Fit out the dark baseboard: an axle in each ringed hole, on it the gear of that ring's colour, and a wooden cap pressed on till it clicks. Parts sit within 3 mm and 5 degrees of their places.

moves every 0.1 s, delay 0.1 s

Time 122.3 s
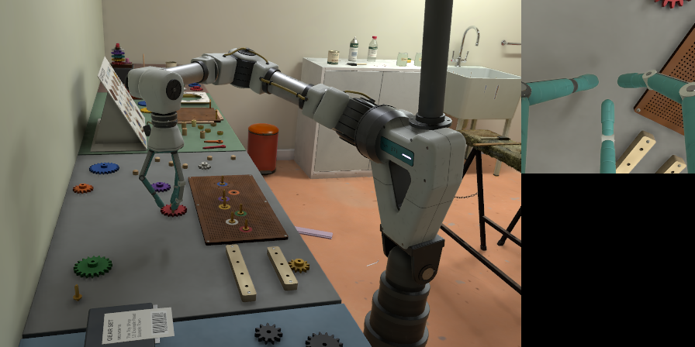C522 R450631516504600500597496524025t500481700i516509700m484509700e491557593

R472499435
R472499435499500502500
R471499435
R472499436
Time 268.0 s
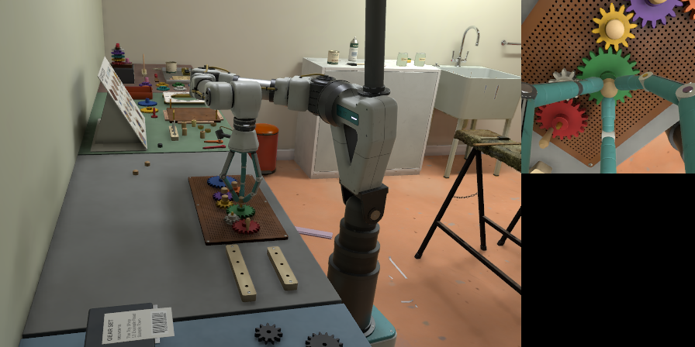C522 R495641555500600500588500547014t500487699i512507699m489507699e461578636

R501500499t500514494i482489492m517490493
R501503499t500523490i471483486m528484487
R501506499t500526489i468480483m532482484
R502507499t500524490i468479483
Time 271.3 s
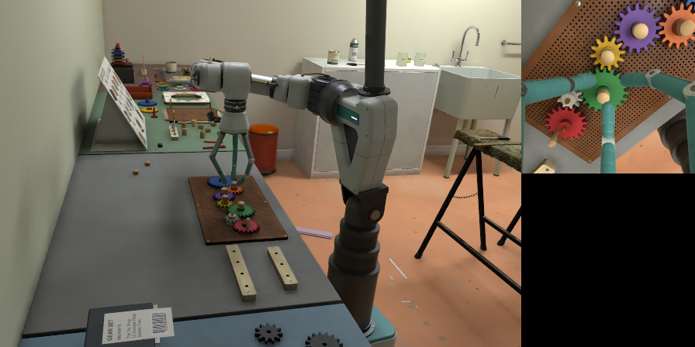C522 R485630566500600500588500547031t500478699i519511700m481511699e466574651

R451498548e524504560
R451499548i501500500e526503556
R451499548
R451499548
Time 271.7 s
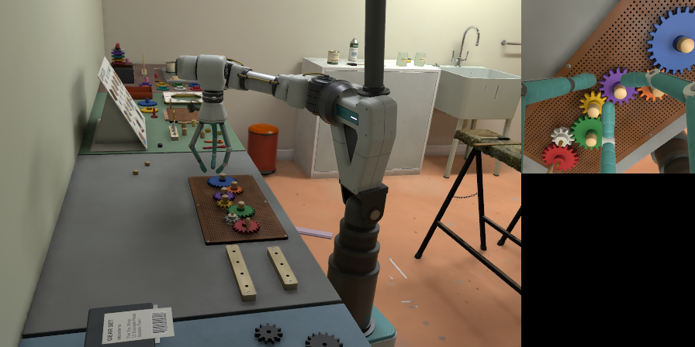C522 R470630581501600499588500547031t500478699i519511700m481511699e472575665

R451499548
R450499547
R451499548
R451499548
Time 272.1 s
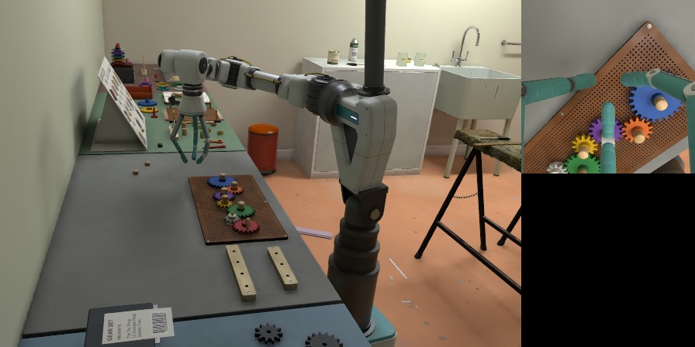C522 R451630600501600499588500547031t500478699i519511700m481511699e482577680

R451499548
R451499548
R451499548e510497511
R451499548
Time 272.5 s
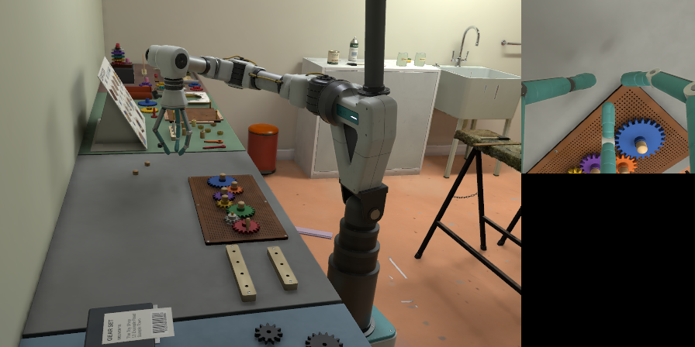C522 R437630614501600499588499547031t500478699i519511700m481511699e486577685

R451500548
R452503547
R453512545
R457522541
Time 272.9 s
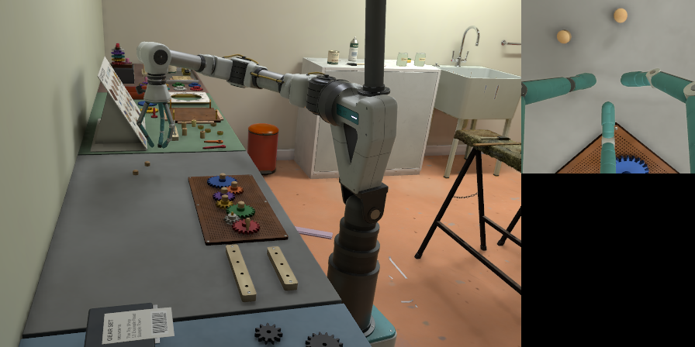C522 R420631631501600499588499547031t500478699i519511700m481511699e488576687

R467532532
R479538521
R490535511
R497527504
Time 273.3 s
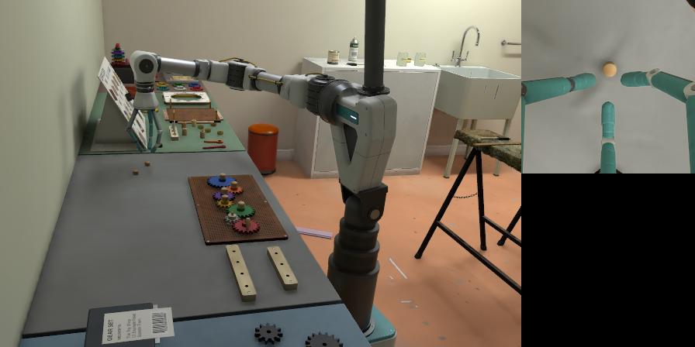C522 R409643643501600500588499547031t500478699i519511700m481511699e487580686

R500515501
hold
hold
hold
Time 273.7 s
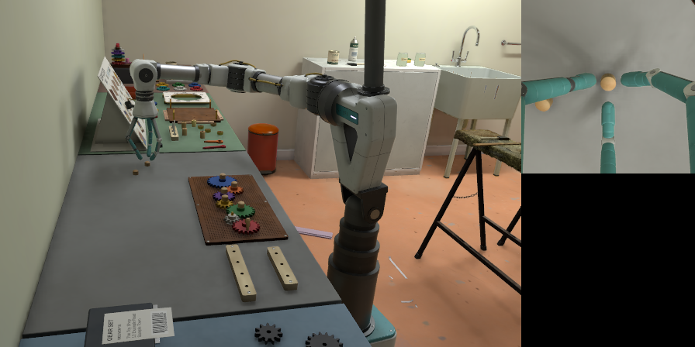C522 R409648643500600500588500547031t500478699i519511700m481511699e487581686

R502505499
R502510499
R503514499
R502512499
R502508499
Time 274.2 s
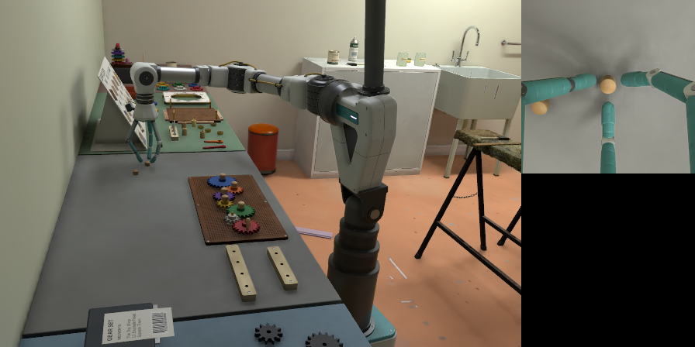C522 R409651643500600500588500547031t500478699i519511700m481511699e487582686

hold
hold
R501498499
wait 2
Rt500504500i495497500m504498500
hold
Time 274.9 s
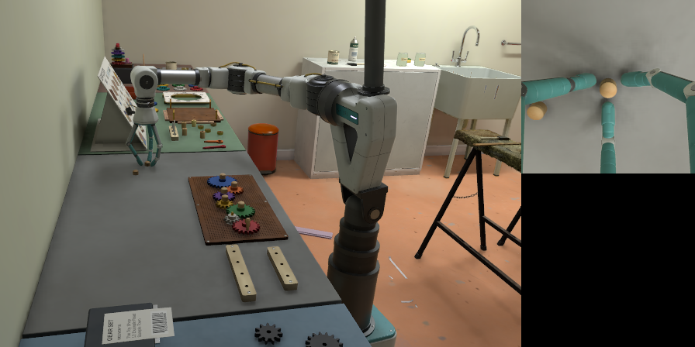C522 R409653643500600500588500547031t500478699i519511700m481511699e487583686

Rt500504500i495497500m504498500
Rt500504500i495497500m504498500
Rt500504500i495497500m503498500
Rt500504500i495497500m503498500
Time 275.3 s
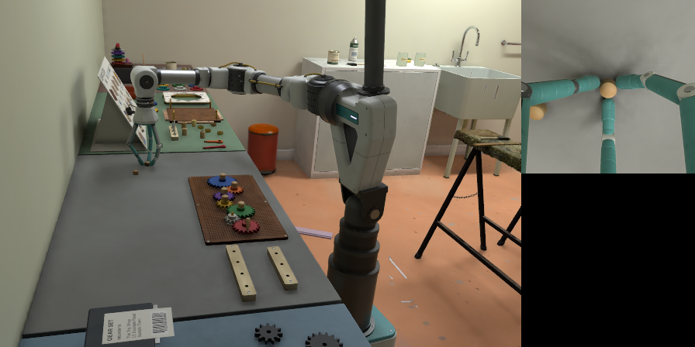C522 R409653643500600500588500547018t500484699i512507700m487508699e487583686

Rt500501500i497498499m502499500
Rt500505498i493496496m507496497
Rt500508497i489494495m511494496
Ri490494496
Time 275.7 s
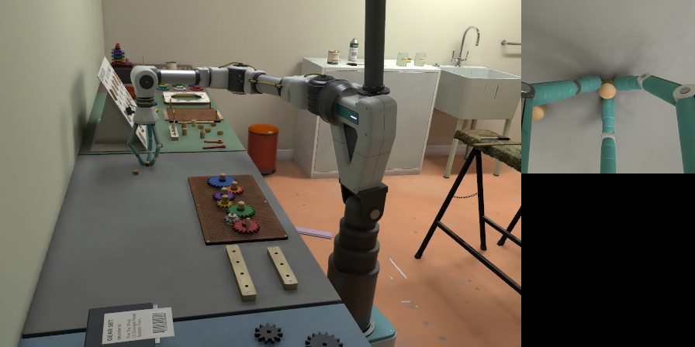C522 R409653643500600500588500547016t500485699i511507700m487507699e487583686

Rt500505498i492495497m508495497
R502497499t500504499i494496498m506496498
R501494499
R501489500
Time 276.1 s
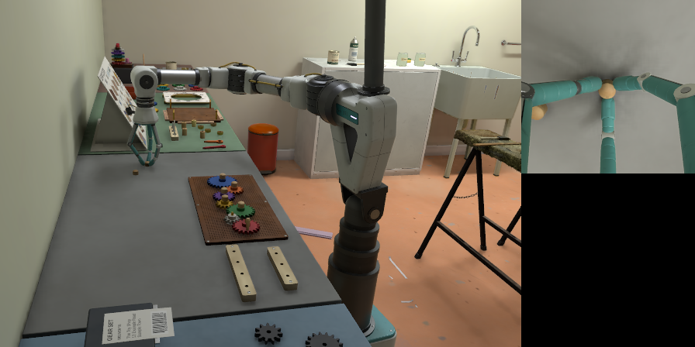C522 R409653643500600500588500547015t500485699i511506699m488507699e487583686

R501483500
R502476500
R503469498
R504461496
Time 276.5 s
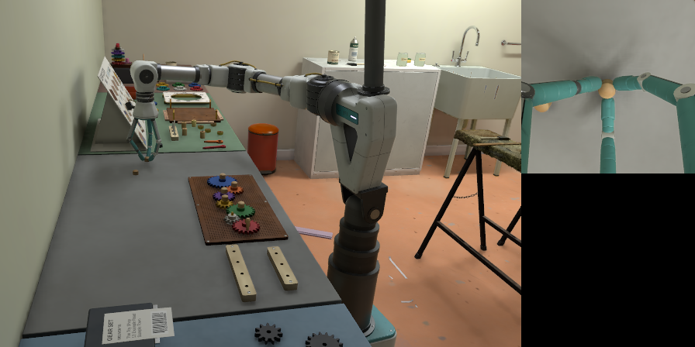C522 R409647643500600500588500547015t500485699i511506699m488507699e487582686

R511458488
R521458476e498488498
R532465463e498490498
R540475454e498493498
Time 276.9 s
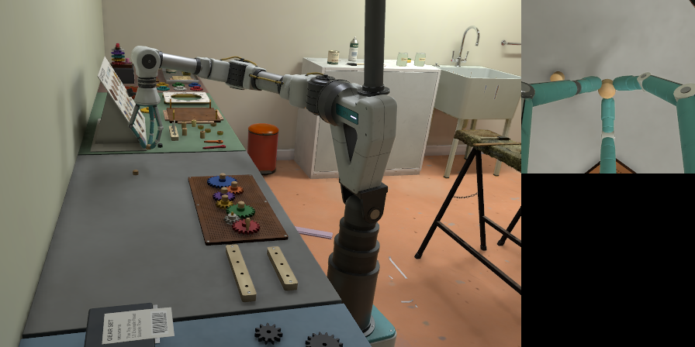C522 R413634638500600500588500547015t500485699i511506699m488507699e487578686

R543486450
R545494449
R545497448
R546499448
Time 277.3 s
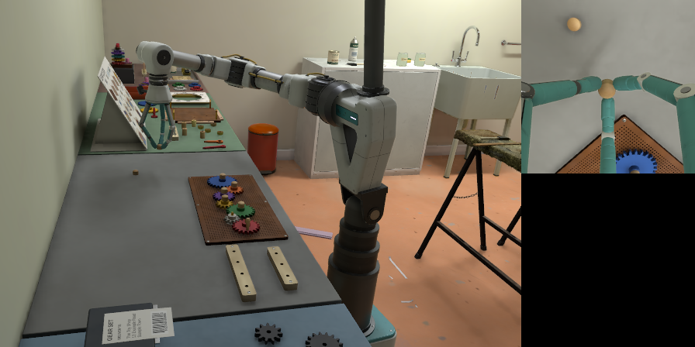C522 R428629619499600500588500547015t500485699i511506699m488507699e485576684

R545499447
R545499448
R545498447e485498480
R546498448
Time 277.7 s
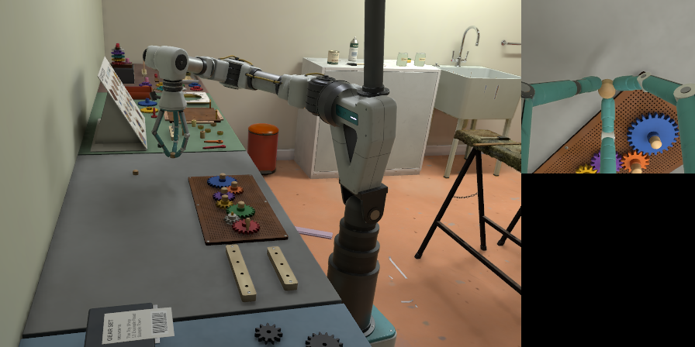C522 R440630603500600500588500547015t500485699i511506699m488507699e482577680

R546498448
R546499448
R545499448
R545499448
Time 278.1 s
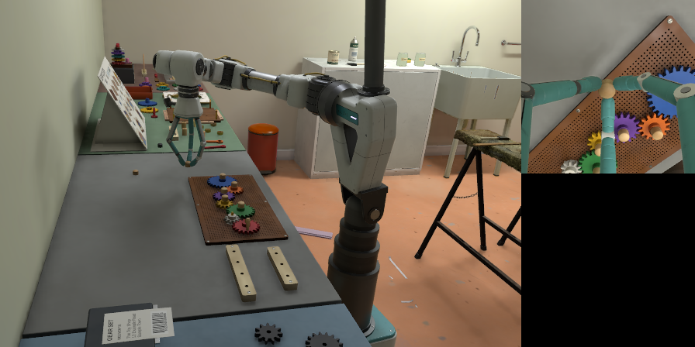C522 R457630583500600500588500547015t500485699i511506699m488507699e473576668

R545498448e480497457
R545499448e481496454
R545499448e483494450
R545500448
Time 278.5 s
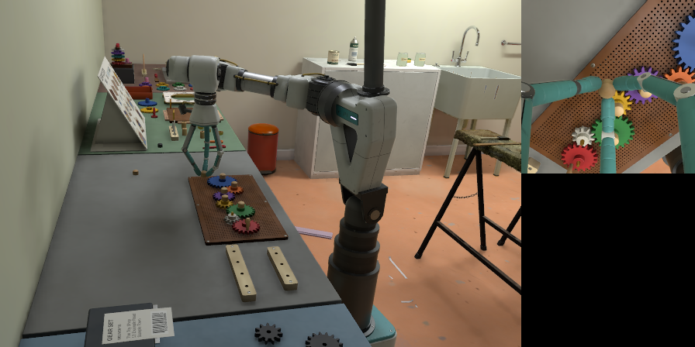C522 R471629565500600500588500547015t500485699i511506699m488507699e466574651

R545502448
R544507449
R539515454
R532523463i494498498m507497497
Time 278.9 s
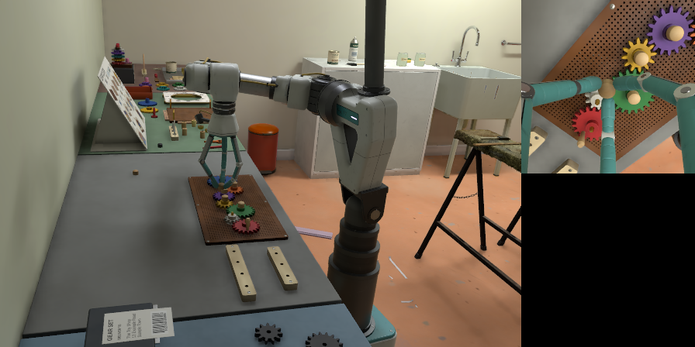C522 R485632548500600500588500547015t500485699i511506699m488507699e461574631

R522527475
R513526487
R506519495
hold
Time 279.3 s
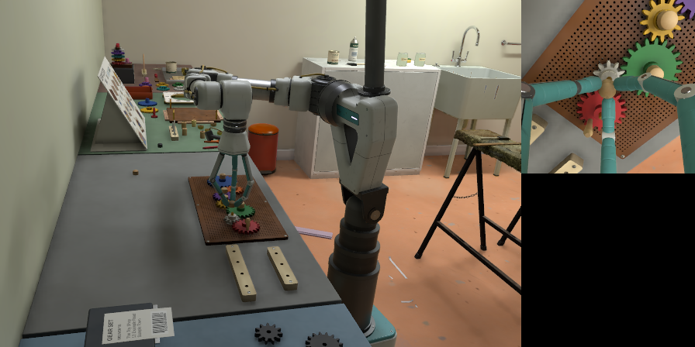C522 R490640541500600500588500547015t500486699i511507699m488507699e460577624

hold
hold
hold
R501502500t500509497i488493496m512493496
R501505501t500516494i480488492m520488492
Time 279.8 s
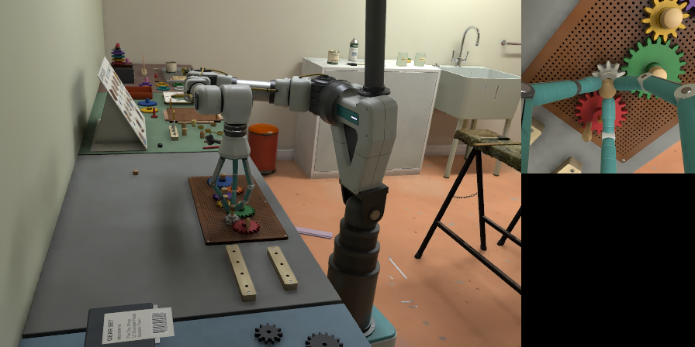C522 R490642541500600500588500547014t500486699i511507699m488507699e460579624

R501507501t500518493i477487490m523486490
R501506501
R501505500
R502505500
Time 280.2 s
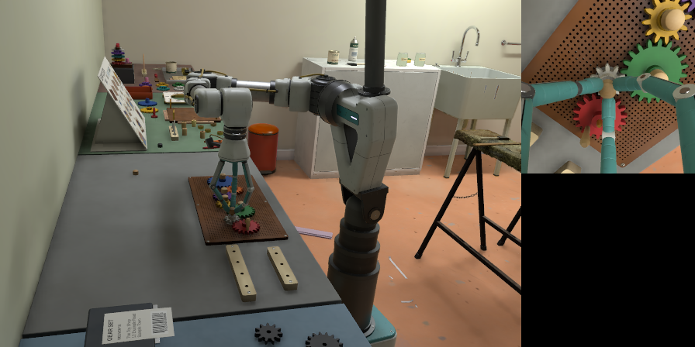C522 R490644542500600500588500547013t500487698i510506699m489507699e460580624

R501506499t500516494
R501506499
R501507499
R501509499t500518493i474485487m526484487
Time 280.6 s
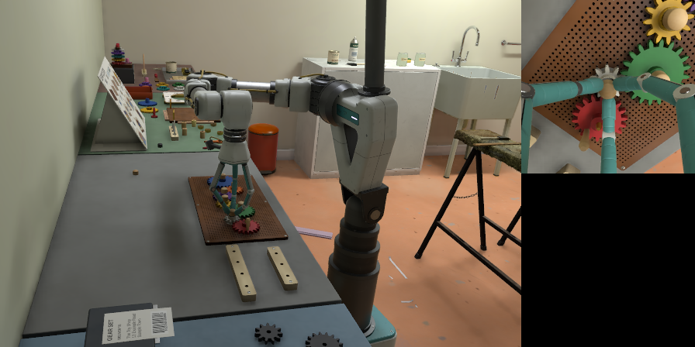C522 R490645541500600500588500547013t500488698i510506699m489507698e460581624

R501511500t500521492i470484485m529482485
R501512500t500524491i467482483m532480483
R501511500t500523491
Rt500524491i468481483m532482484
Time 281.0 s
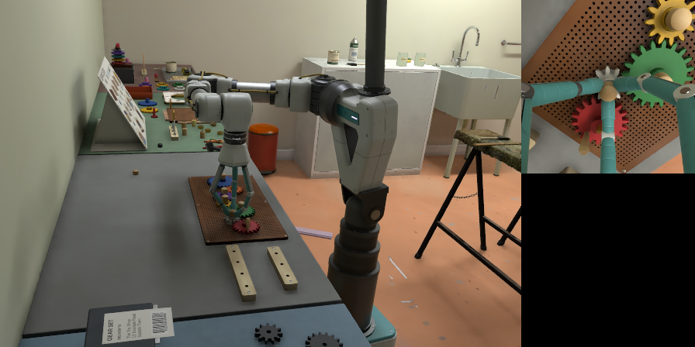C522 R490647541500600499588500547012t500488697i510506698m488507698e460582624

hold
hold
hold
R501504499t500512496i484491494m517491494
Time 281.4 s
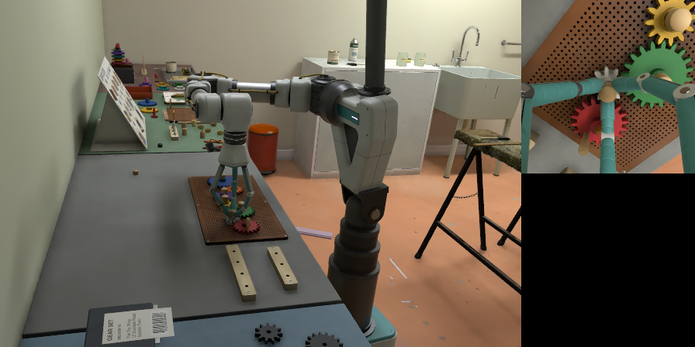C522 R490647542500600499588500547011t500488697i509505698m488506698e460582625

R501501499t500501500i500500501m500500501
R501499499t500499500i501501500m499500500
R502496500t500498500i501501500m499500500
R502493500t500498500m499500500
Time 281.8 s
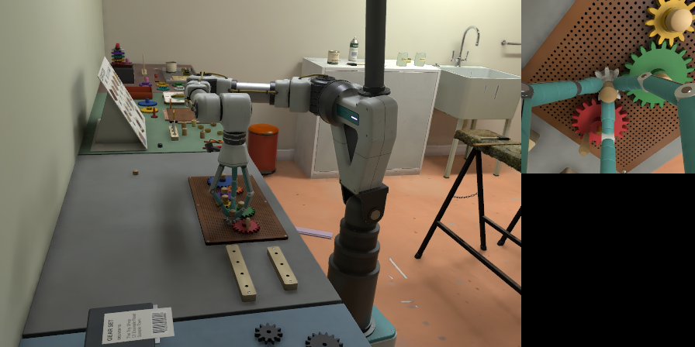C522 R490647541501600500588500547016t500487698i512506699m486508699e460582624

R502488500t500498500i501501500m499501500
R502481499t500494501i507504500m496503500
R501473500t500494501i507504500m496503500
R496467504t500496501e501480507
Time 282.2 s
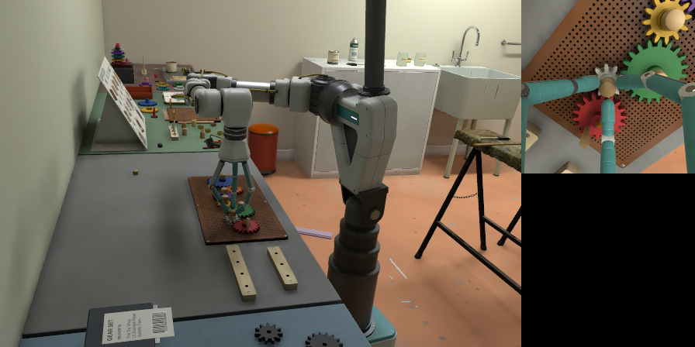C522 R490642541500600500588500547028t500480698i517510699m482510699e460579624

R489465511t500498501i502501501e501481517
R475470522e503485533
R464477533
R455486540
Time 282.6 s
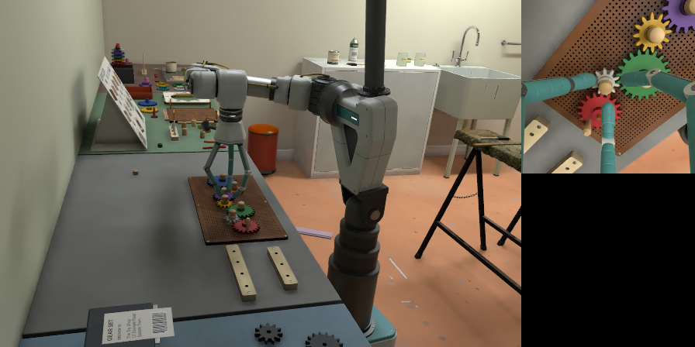C522 R483631548500600500588500547032t500478699i519511700m481511699e461573632

R452493544
R450497543
R450499544
R451499544
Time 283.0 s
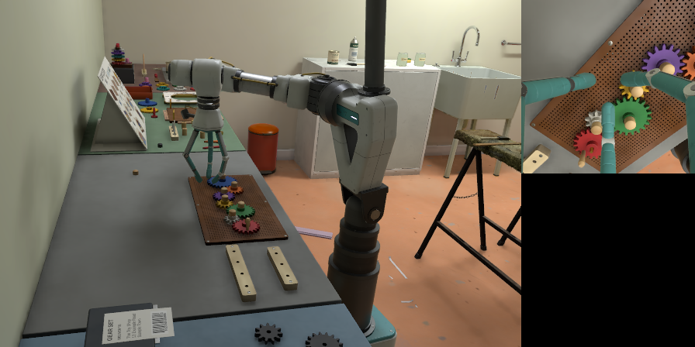C522 R467630563501600499588500547032t500478699i519511700m481511699e465574650

R451499544
R451499543
R451499543
R451499543
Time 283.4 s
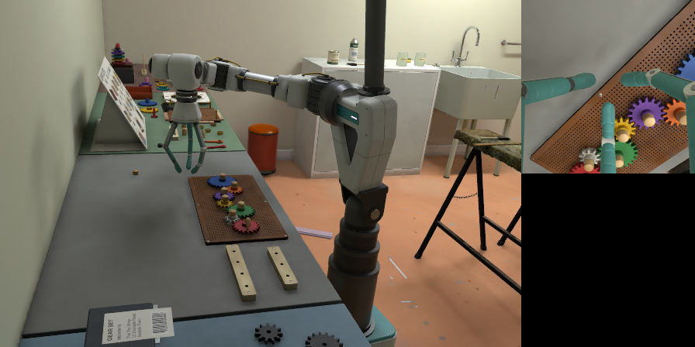C522 R452630577501600499588499547032t500478699i519511700m481511699e469576660

R451498544
R451498543e512498522
R451499544
R450499543
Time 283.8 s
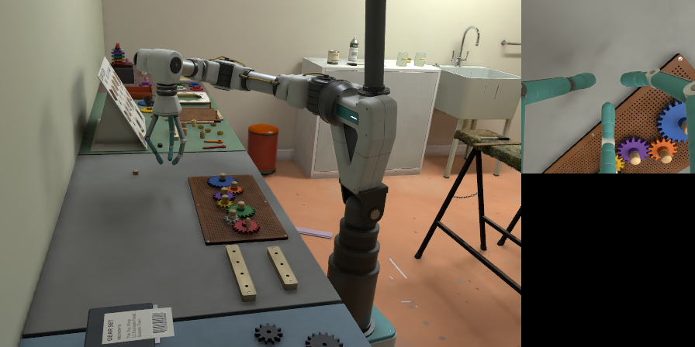C522 R436630592501600500588499547032t500478699i519511700m481511699e474576669

R451499544
R451501543
R452505543
R454514540
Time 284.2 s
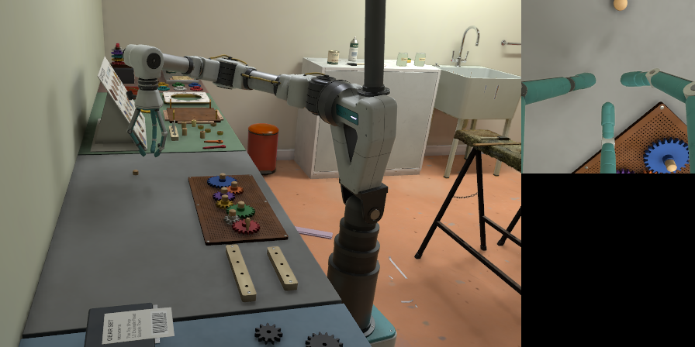C522 R419630608501600500588499547032t500478699i519511700m481511699e476576673

R458523537
R469533528
R480537518
R491533509
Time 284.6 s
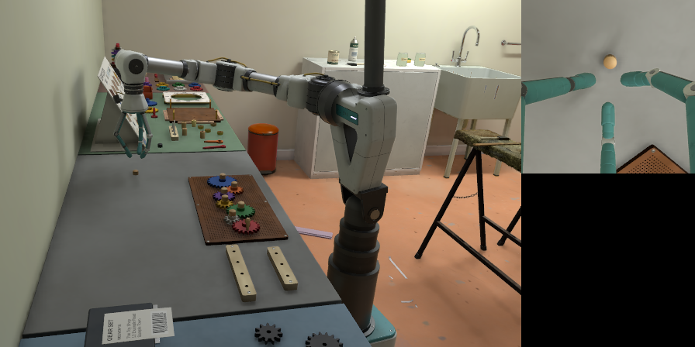C522 R405640621501600500588499547032t500478699i519511700m481511699e476579673

R497525503
R500514500
hold
hold
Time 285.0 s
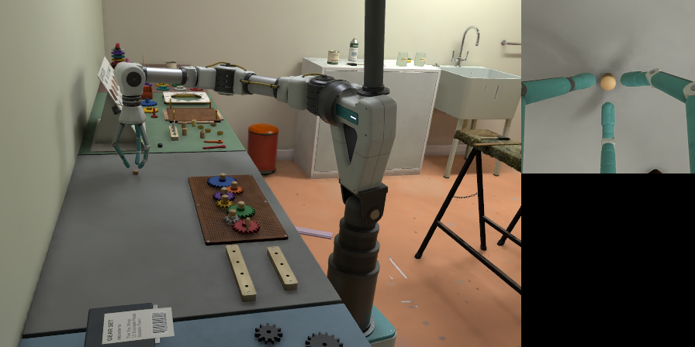C522 R404647622500600500588500547032t500478699i519511700m481511699e477581673

hold
R503504499
R503510499
R503514499
R502513499
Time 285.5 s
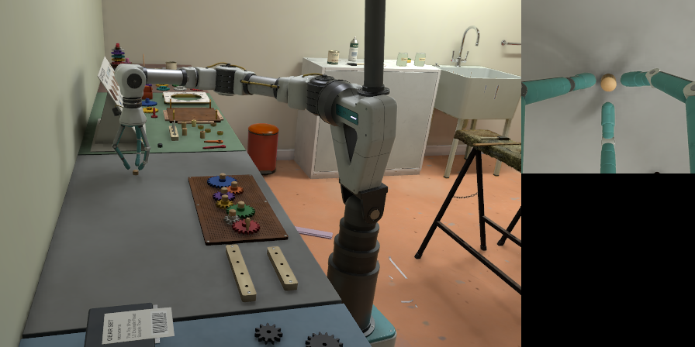C522 R404650621500600500588500547032t500478699i519511700m481511699e477582673

hold
hold
hold
hold
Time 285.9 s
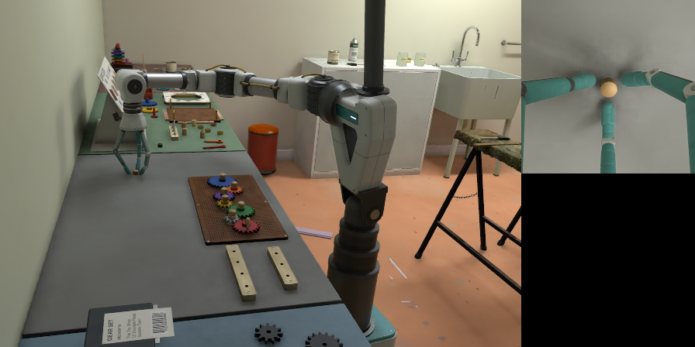C522 R404653621500600500588500547032t500478699i519511700m481511699e477583673

R501499500t500505500i495497500m504498500
hold
Rt500505500i495497500
Rt500505500i495497500m503498500
Rt500505500i495497500m503498500
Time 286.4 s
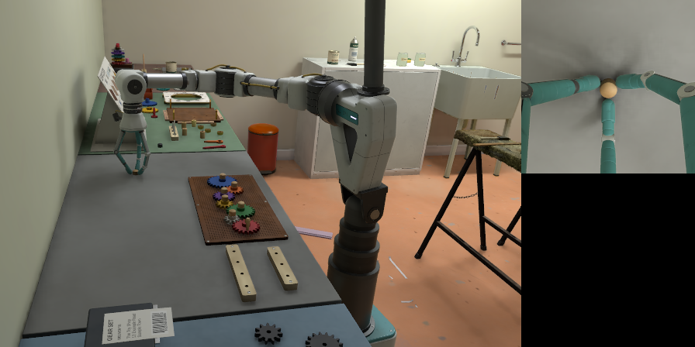C522 R404653621500600500588500547019t500485699i513507700m485509699e477583673

Rt500505500i495497500m503498501
Rt500501500i498499499m501500500
Rt500505498i493496497m506496498
Rt500509496i488493495m511494495
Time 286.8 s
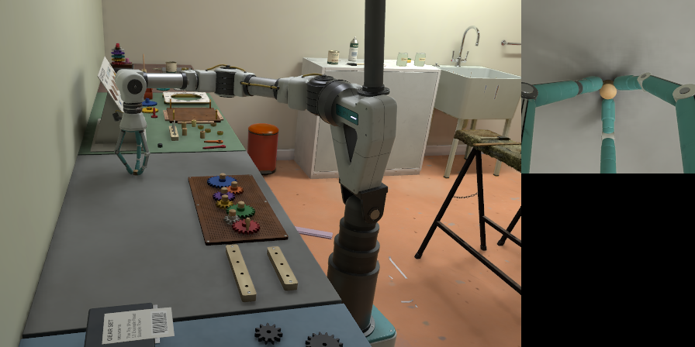C522 R404653621500600500588500547016t500486700i512507700m486508700e477583673

hold
R502498499t500506498i491494496m508495497
R502497499t500504499i493495497m506496498
R502494499
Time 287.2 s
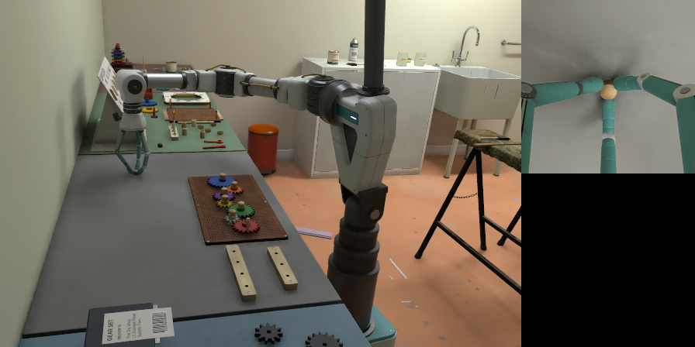C522 R404653621500600500588500547014t500487699i511506699m487508699e477583673

R501489500
R501483500i493496497
R501476500
R503468498e499487499
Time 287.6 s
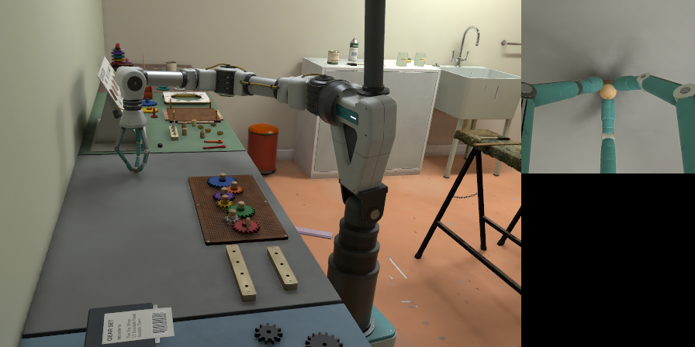C522 R404649621500600500588500547015t500487699i511506699m487508699e477583673

R505461496
R513458489
R526459478
R538466468
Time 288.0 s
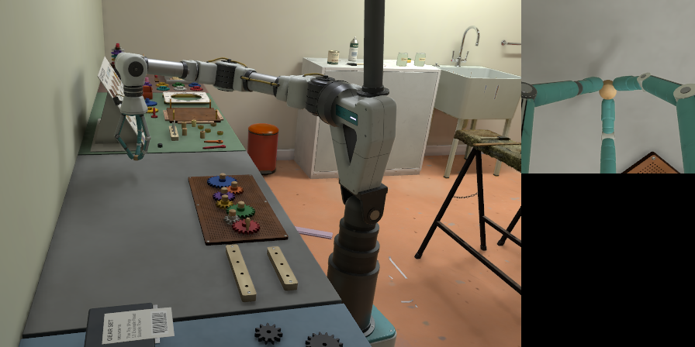C522 R407636618500600500588500547015t500487699i511506699m487508699e477577673

R546476460500499500500
R551487457
R552495455
R553498454
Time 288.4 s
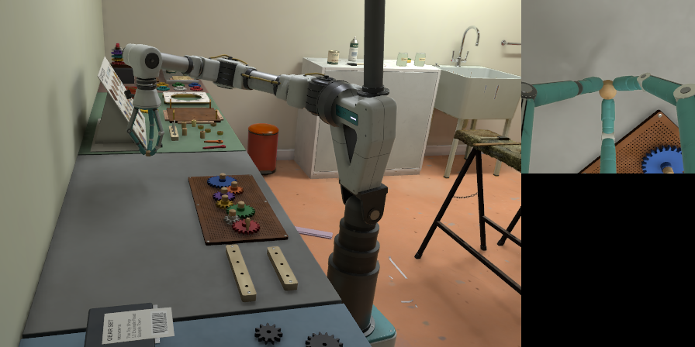C522 R422630604499600500588501547015t500487699i511506699m487508699e476576673

R553499454500499499500
R553499454e492499486
R553499455
R553498454500499500500
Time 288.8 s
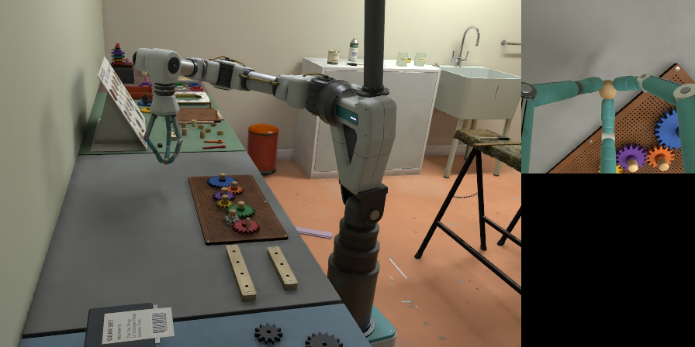C522 R439630588500600500588500548015t500487699i511506699m487508699e473575668

R553499455
R552499454
R552499455
R553499455499499499500
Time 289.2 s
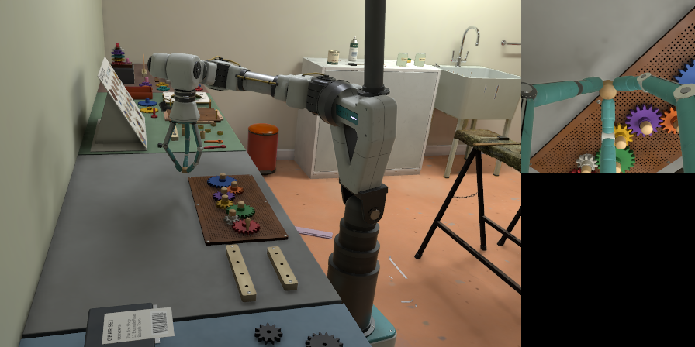C522 R454630574499600501587501549015t500487699i511506699m487508699e470575661

R553499455e487497461
R553499455
R552499454
R552500454500499500500i493496498m507496497
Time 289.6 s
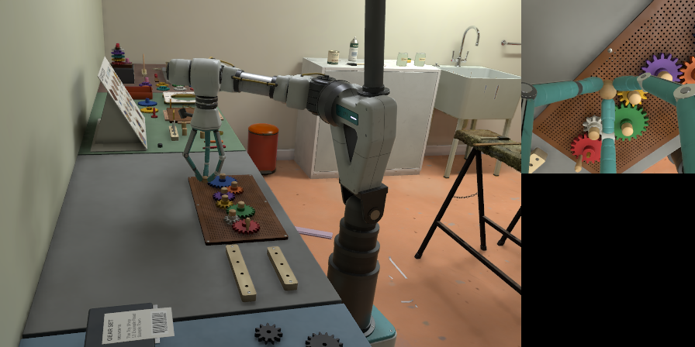C522 R473630557500600500587500549015t500487699i511506699m487508699e463574643

R552500455
R552502455
R552507456
R546515460
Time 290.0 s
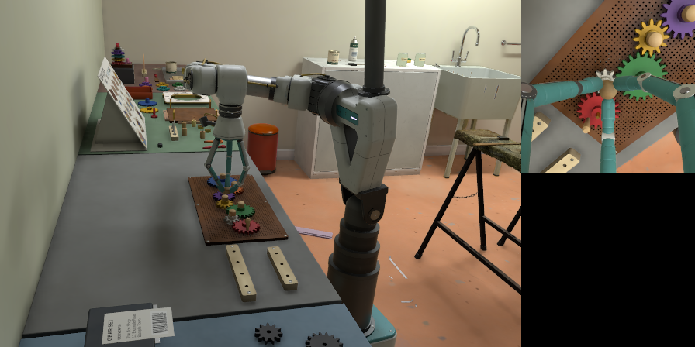C522 R490631541499600500586500550015t500487699i511506700m487508699e460573622

R537523468
R525527479500499500500
R515526489
R507519495499499500500
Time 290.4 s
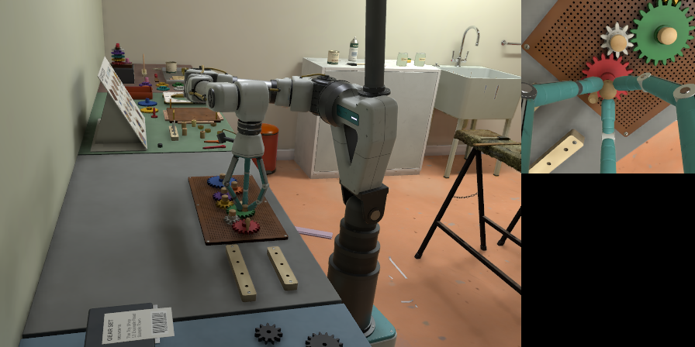C522 R499638532499600501586500551015t500487699i511506700m487508699e460575611

hold
hold
hold
hold
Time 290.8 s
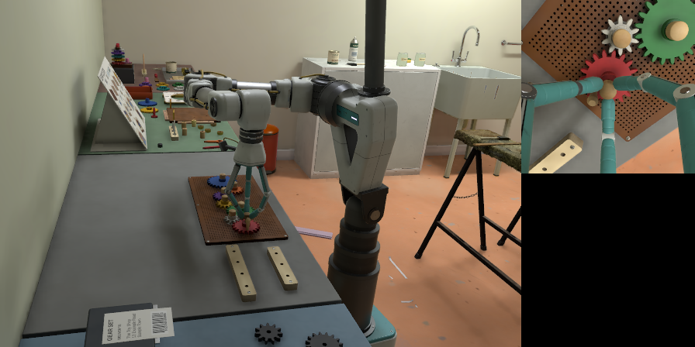C522 R500642532499600500586501551015t500487699i511506700m487508699e460578610

R501501500t500510497i487492495m513492495
R500503500t500516494i479488491m521488491
R500505500t500518493i477486489m524486489
R501505500
R501505500
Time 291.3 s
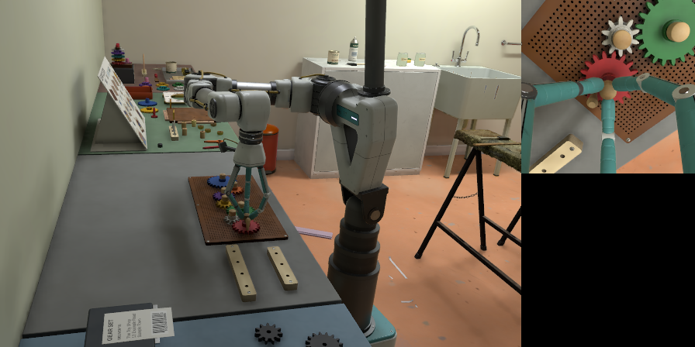C522 R500643532500600500586501551012t500489698i510505699m487508699e460579610

R502505500i477488490
R501506500
R501507500
R501508499e500502503
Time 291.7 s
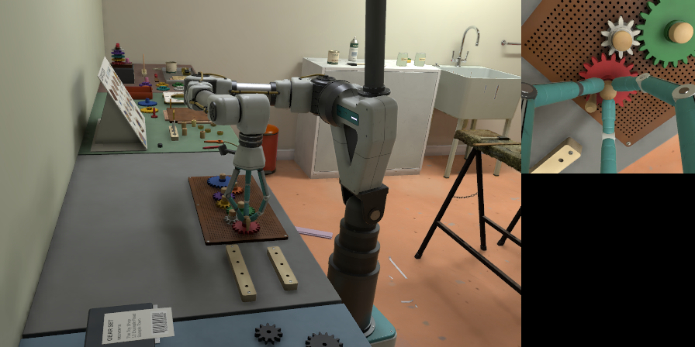C522 R500645532500600500586501551012t500489698i510506699m487508699e460580610

R501510499t500519493i474486488m527483487
R501511499t500522491i470484485m530481485
R501512499t500524490i467483483m533479483
R501512499t500525489i467481482m532481484
